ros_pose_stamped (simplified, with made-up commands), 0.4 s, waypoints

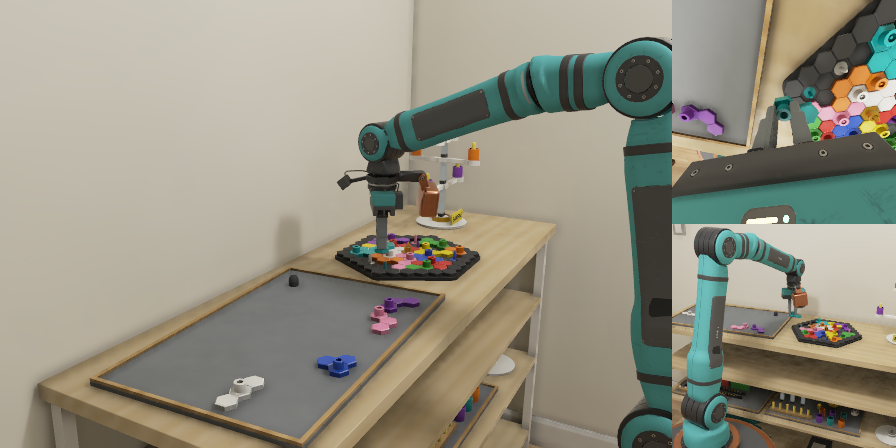R 598 -331 91, -1 0 -100, 21 -98 0, 18. Camera 433 1058 511, 18 -95 -26, -98 -19 0
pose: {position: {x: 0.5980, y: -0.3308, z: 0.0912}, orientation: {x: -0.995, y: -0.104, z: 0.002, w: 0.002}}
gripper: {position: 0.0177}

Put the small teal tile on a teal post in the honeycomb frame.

pose: {position: {x: 0.5945, y: -0.3793, z: 0.0759}, orientation: {x: -0.996, y: -0.092, z: -0.001, w: 0.001}}
gripper: {position: 0.0000}
